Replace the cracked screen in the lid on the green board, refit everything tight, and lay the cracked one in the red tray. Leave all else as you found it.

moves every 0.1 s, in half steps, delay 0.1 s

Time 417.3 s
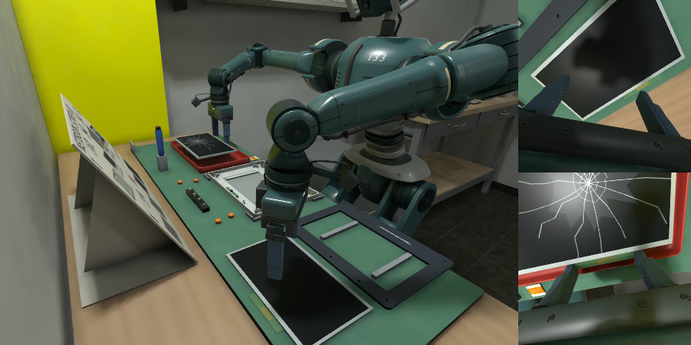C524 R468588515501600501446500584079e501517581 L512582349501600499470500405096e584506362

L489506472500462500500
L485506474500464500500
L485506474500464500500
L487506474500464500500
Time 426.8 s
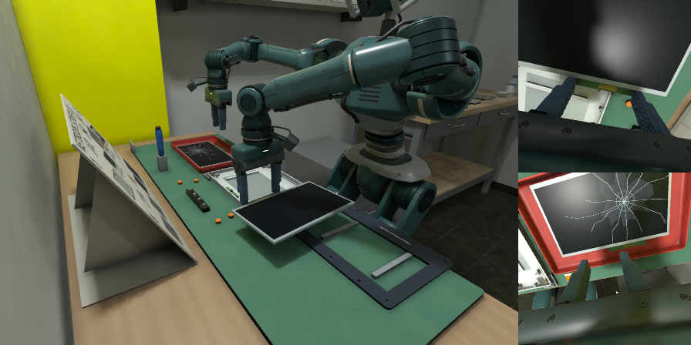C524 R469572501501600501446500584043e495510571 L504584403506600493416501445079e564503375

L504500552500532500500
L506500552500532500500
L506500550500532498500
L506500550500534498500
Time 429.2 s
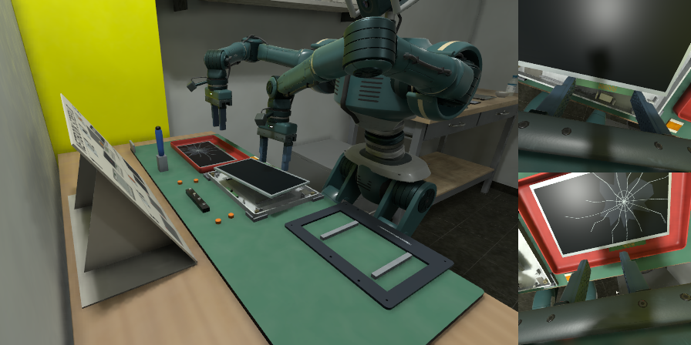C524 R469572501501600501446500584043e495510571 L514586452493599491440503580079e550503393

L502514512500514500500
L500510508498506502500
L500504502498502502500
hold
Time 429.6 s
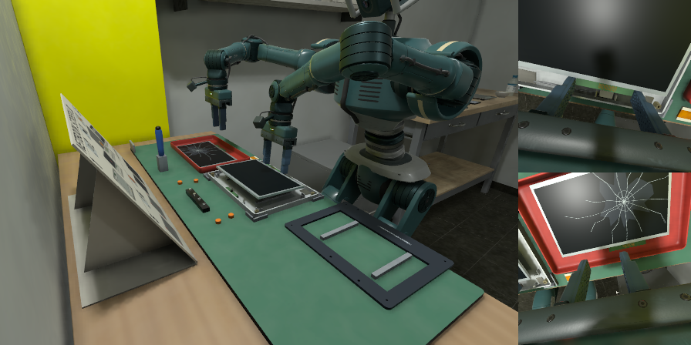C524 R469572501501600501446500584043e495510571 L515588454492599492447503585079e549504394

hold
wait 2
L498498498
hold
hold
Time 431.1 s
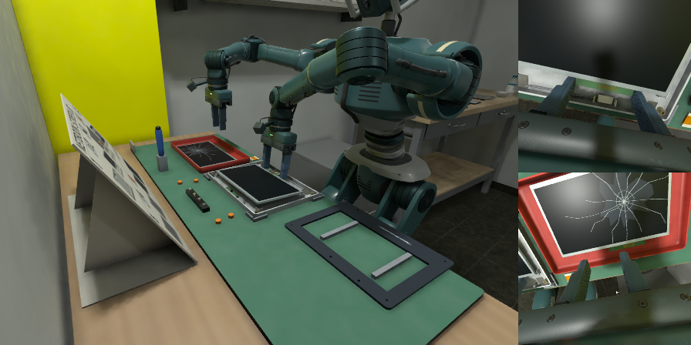C524 R469572501501600501446500584043e495510571 L515592454492599492448503585079e548507395

L498502504502500502500
L500502502504500504500
L504502502
L506500502502500500500
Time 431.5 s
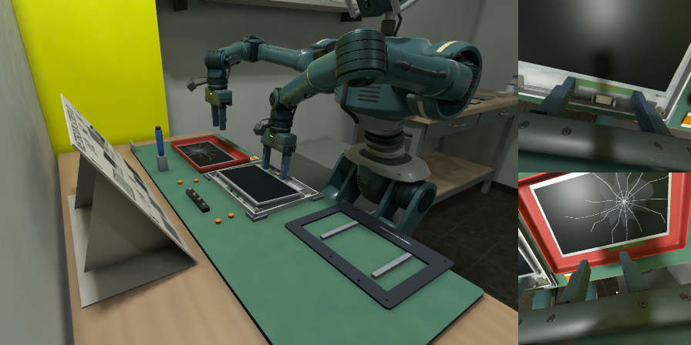C524 R469572501501600501446500584043e495510571 L514593455491599493447501585079e548508395

hold
L504498500502500498500
L504498498502500496500
L502500498502500496500
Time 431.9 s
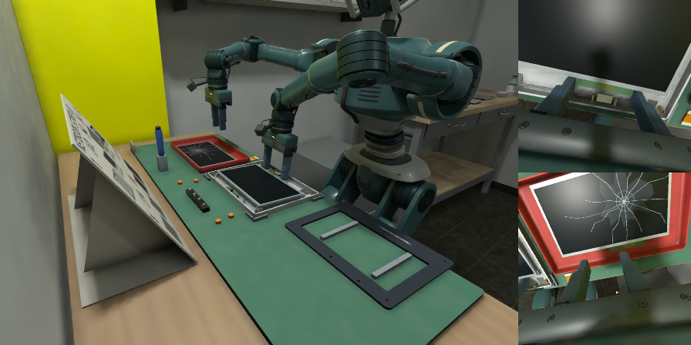C524 R469572501501600501446500584043e495510571 L515593455491599495447499585079e548508394

hold
L500500500500500498500
hold
L498500498
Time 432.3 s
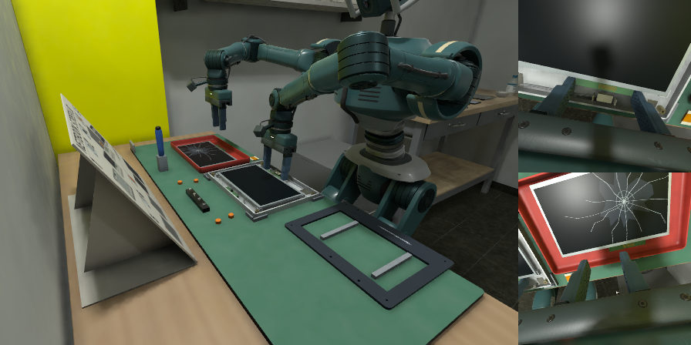C524 R469572501501600501446500584043e495510571 L515593455494600496447500585079e548509393

hold
L500498498500500500500
L500498500
hold
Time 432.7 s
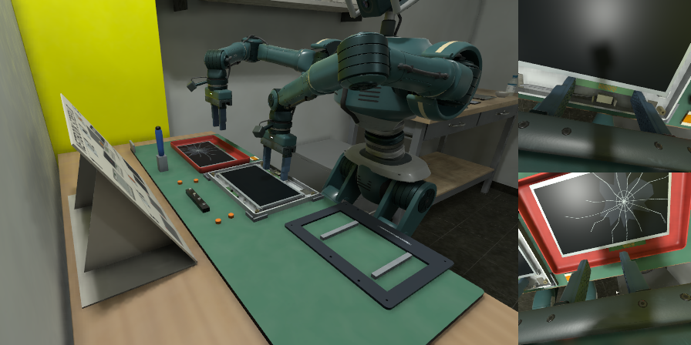C524 R469572501501600501446500584043e495510571 L515593455494600497447500585079e548509393

hold
L500500500500500500516
hold
hold
hold
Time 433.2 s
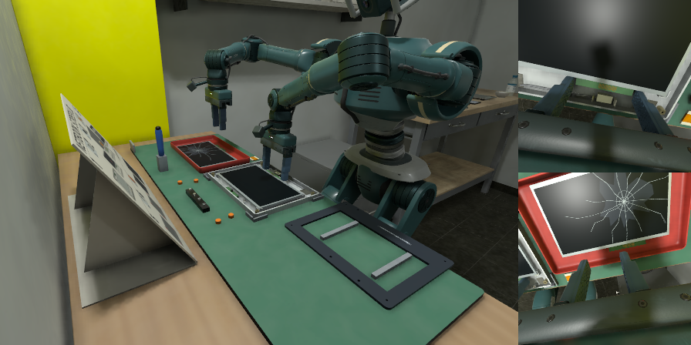C524 R469572501501600501446500584043e495510571 L515593455494600497447500585088e548509393

hold
hold
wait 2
R518508493502500498503 L500490500
R540516485504500494500 L500480500
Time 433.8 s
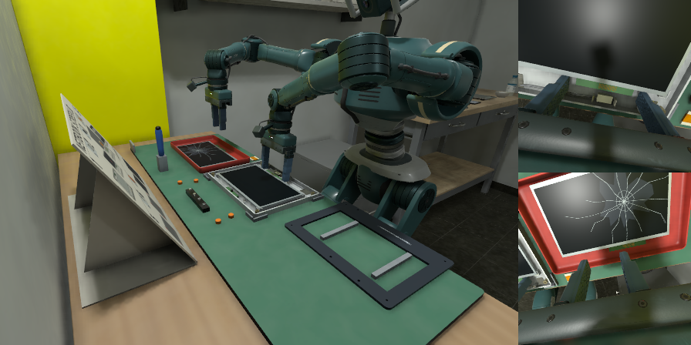C524 R470573500502600501446500584043e494510571 L515593455494600497447500585095e549508393

R559524476506500488500 L500476500
R571530472510500486500 L502476496
R579534469509500484500 L507472484
R581536469509500484500e478504453 L517470469
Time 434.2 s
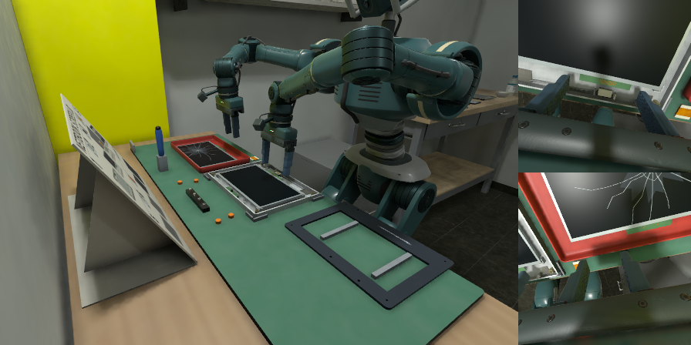C524 R483578495510599506446500584046e492511567 L515588454494600497447500585095e549506392

R571536472510500486500e481500457 L530476443
R557534478508500488500 L541484421500500498500
R538532485506500490500 L549494410e569488424
R522528491504500492500 L551500408502500498460e578490427
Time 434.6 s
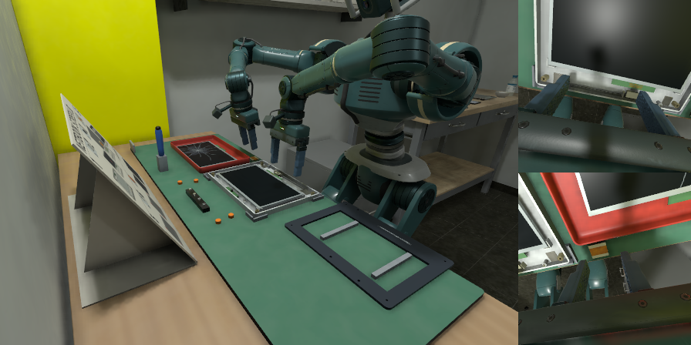C524 R498587490521597513446500584046e487512556 L524583438495600497447500585095e562502377

R510516496 L551502406502500498460
L551500406500500498460
R500500500 L551500406500500498462
L551502406500500498500
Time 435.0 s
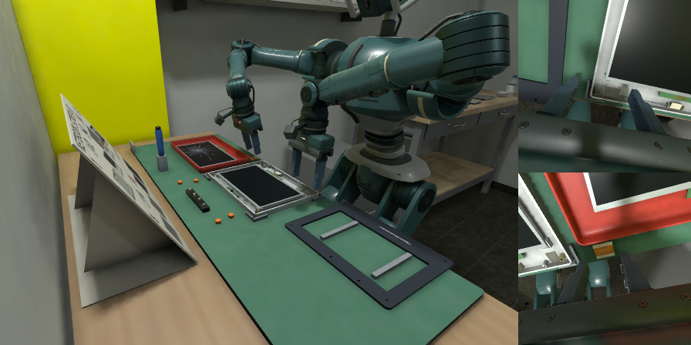C524 R499589489523596514447500584046e487513554 L534583420496600498447499585067e577502366

L551502406e607508458
L551502406500500496500
L549500406
L551502406
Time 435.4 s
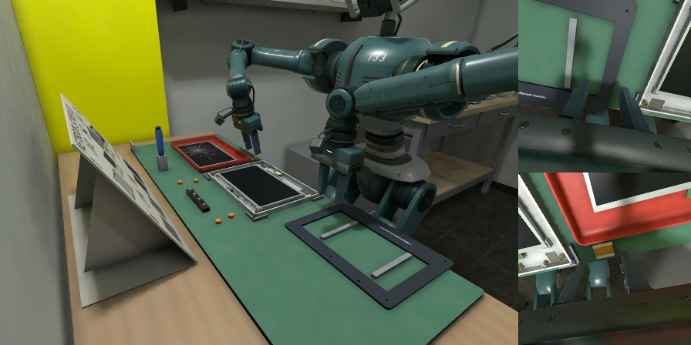C524 R499589489523596514446501584046e487513554 L546584396497600499447500585042e607506355

L551500406500500498500
L551500406
L551502404
L549502404500500498500
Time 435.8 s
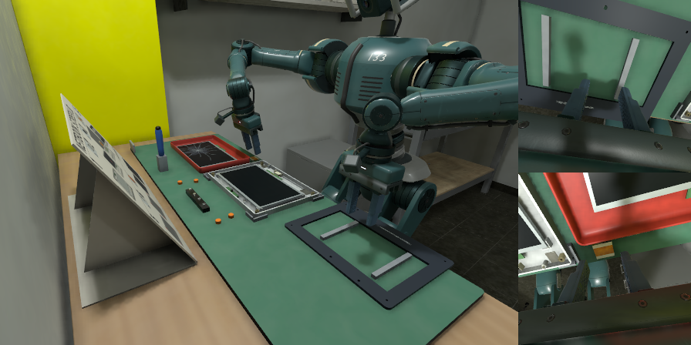C524 R499589489523596514446501584046e487513554 L558584376498600499447500585042e630514355

L549500404
L549502406
L545508416498500498500
L538514431
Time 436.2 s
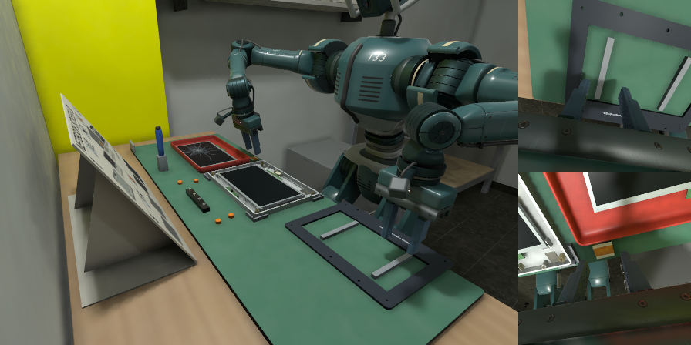C524 R499589489522596514446501584046e487513554 L568585356499600499447500585042e644521359

L524518451500500498500
L513520470
L506514486
L502506496
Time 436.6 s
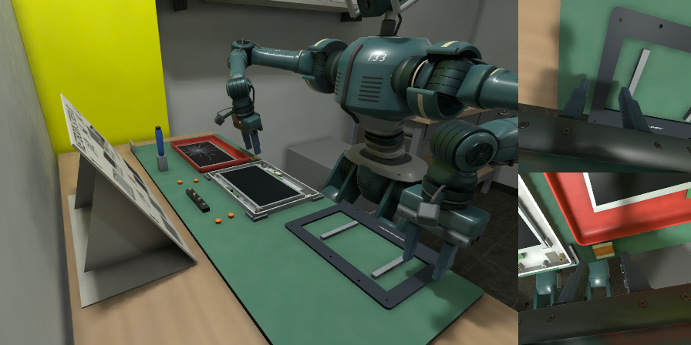C524 R499589489522596514446501584046e487513554 L572588349500600500447500585042e646522360

hold
hold
R500520500
R502536502
R502532502
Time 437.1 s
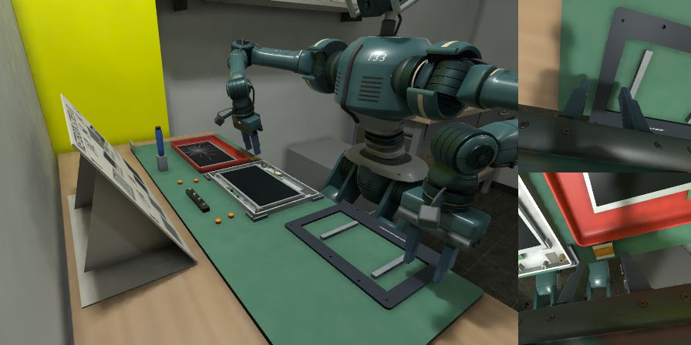C524 R499590489522597514446500584046e487514554 L572588349500600499447501585042e646522360

R500520500
hold
hold
R500500500500500500460
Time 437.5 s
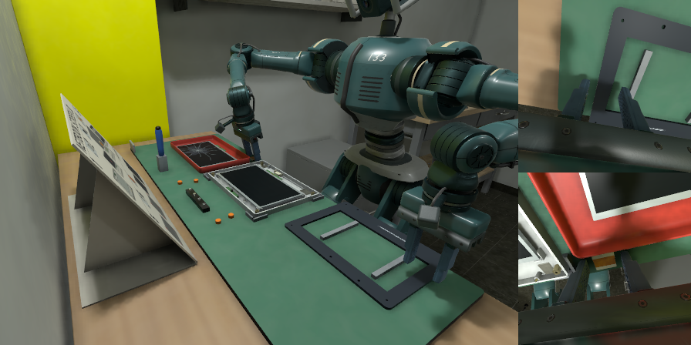C524 R500595489523596514446500584046e486516553 L572588349500600499447501585042e646522360

R500500500500500500460
R500500500500500500460
hold
hold
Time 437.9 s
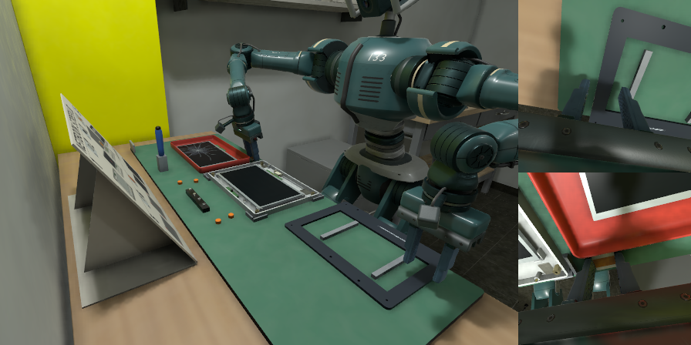C524 R500595489522596514446500584029e486516553 L572588349500600499447501585042e646522360

hold
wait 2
R500488500
R500476498
R506466488
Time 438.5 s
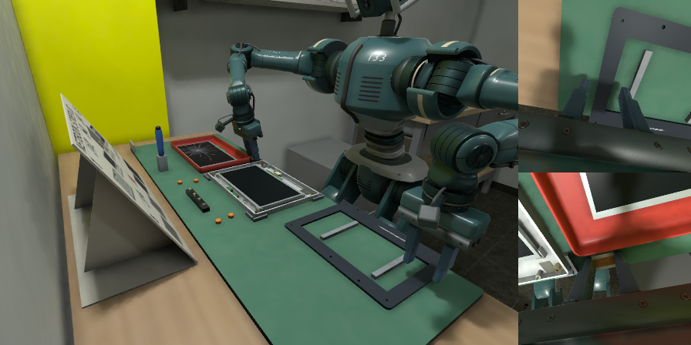C524 R499594489522596514446501584028e486516554 L572588349500600499447501585042e646522360

R515464469
R528470443
R537482423
R543492411e487494406
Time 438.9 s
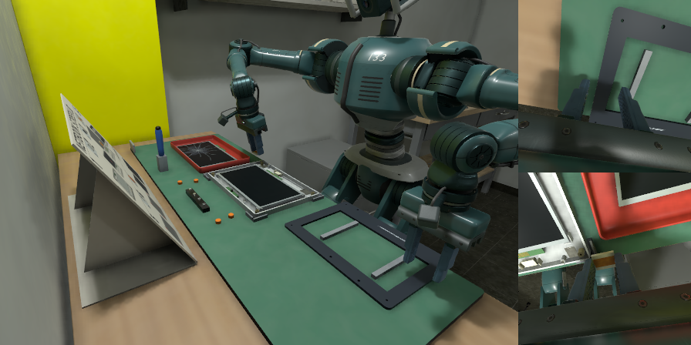C524 R505586478523596514446500584028e484513543 L572588349500600499447501585042e646522360

R543498409e493496402
R541502415e499500408
R536506427e505504418
R526508443
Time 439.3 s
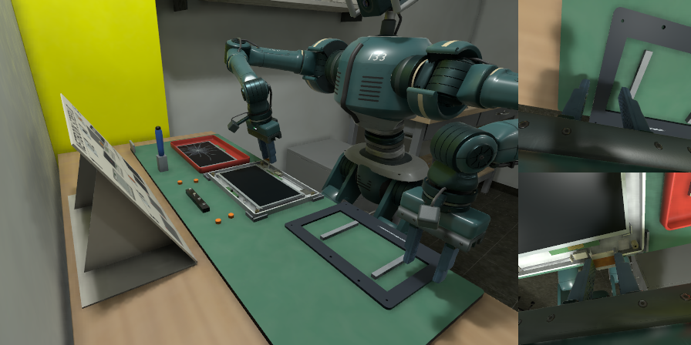C524 R514587460523596514446500584028e484513523 L572589349500600499447501585042e646522360

R517508463
R509506482
hold
hold
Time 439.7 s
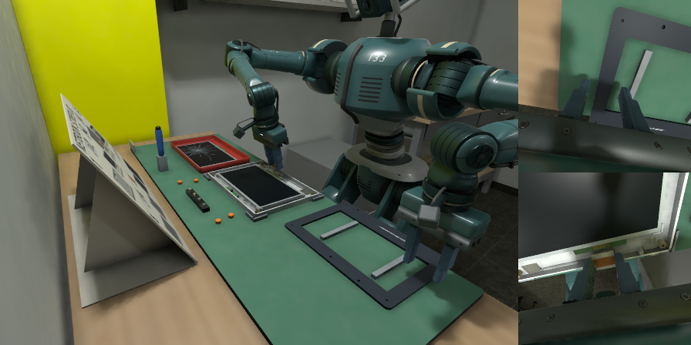C524 R517588455523596514446501584028e485514517 L572588349500600499447501585042e646522360

hold
R500514500
R500526500
R500526500
R498516500
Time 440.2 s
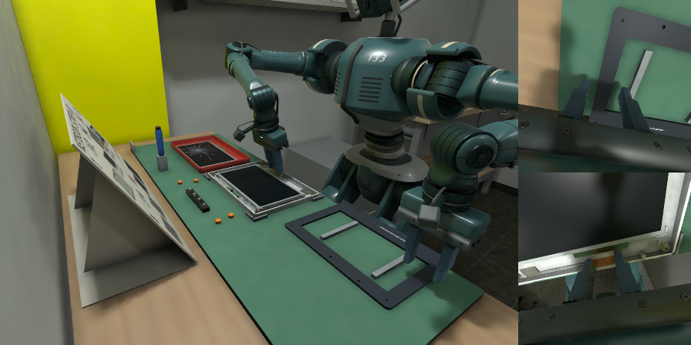C524 R517591455523596514446501584028e484516517 L572588349500600499447501585042e646522360

hold
hold
R500504500
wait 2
R500508500
R500512500
R500516500
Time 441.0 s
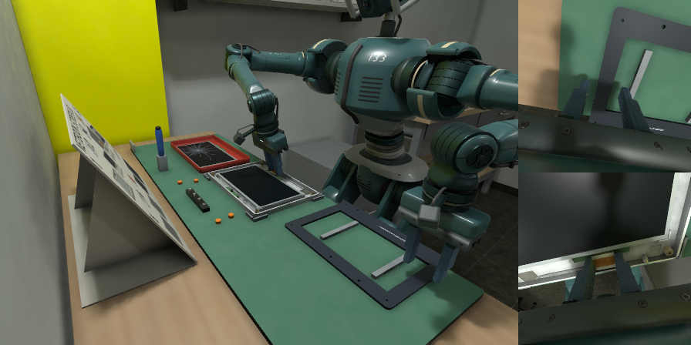C524 R517592455523596514446501584028e484517517 L572588349500600499447501585042e646522360

R500520500
hold
hold
R498512500
R498504500500500500514
